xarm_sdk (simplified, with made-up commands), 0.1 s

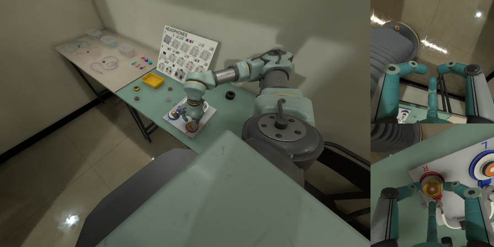R 331 -319 58, 0 0 -100, 76 -65 0, 50, tips 0 -33 146, 29 17 146, -29 16 147. L 314 369 199, 0 0 -100, 42 91 0, 22, tips 0 19 133, 17 -10 132, -17 -9 133. Base. Head -41 55. Camera 78 -47 584, 42 -37 -82, -66 -75 0
right.set_servo_cartesian([330.6, -318.6, 58.2, 179.9, 0.0, 49.8])
right.set_gripper_position(301)
right.move_thumb(0.0, -33.1, 146.2)
right.move_index(28.8, 16.7, 146.4)
right.move_middle(-28.8, 16.5, 146.7)
left.set_servo_cartesian([314.3, 369.3, 199.4, -179.9, 0.0, 154.9])
left.set_gripper_position(133)
left.move_thumb(0.0, 19.1, 132.6)
left.move_index(16.7, -9.5, 132.4)
left.move_middle(-16.7, -9.3, 132.9)
base.move(0.0, 0.0, 0.0)
head.move(-41.2, 55.4)

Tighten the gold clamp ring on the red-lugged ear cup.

right.set_servo_cartesian([330.9, -319.2, 51.1, 180.0, 0.0, 83.8])
right.set_gripper_position(302)
right.move_thumb(0.0, -32.4, 146.1)
right.move_index(28.8, 16.8, 146.4)
right.move_middle(-29.0, 16.4, 146.7)
left.set_servo_cartesian([314.2, 369.3, 199.4, -179.9, 0.0, 154.9])
left.set_gripper_position(134)
left.move_thumb(0.0, 18.1, 132.7)
left.move_index(16.8, -9.6, 132.4)
left.move_middle(-16.4, -9.1, 132.8)
head.move(-41.0, 55.4)
